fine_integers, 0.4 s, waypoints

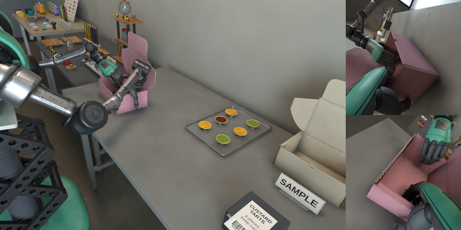R 533 -73 23, 0 -17 -99, 3 98 -17, 47, tips 15 18 124, 20 86 125, 4 76 125, -13 76 122, -27 78 109. L 533 138 40, 43 -8 -90, 2 100 -8, 21, tips 15 -32 124, 21 -68 126, 4 -67 125, -13 -65 122, -27 -62 110. Base. Camera 118 -959 594, 50 68 -54, 82 -56 5
53312,-7264,2331,494,31273,-2699,4748,1461,1818,12382,1991,8551,12467,408,7580,12505,-1273,7607,12165,-2707,7779,10896,53338,13790,4015,-40,26983,-1148,2059,1477,-3214,12444,2073,-6829,12559,381,-6715,12541,-1265,-6542,12180,-2740,-6170,10959,0,0,0

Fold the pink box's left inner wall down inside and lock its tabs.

53143,-7747,784,454,31270,-3337,4643,1463,1871,12382,2076,8453,12543,409,7588,12501,-1276,7587,12162,-2714,7759,10897,53546,14012,3955,-208,26977,-1767,395,1482,-3849,12367,2048,-6617,12517,381,-6622,12507,-1259,-6564,12163,-2779,-6289,10946,-1,3,0
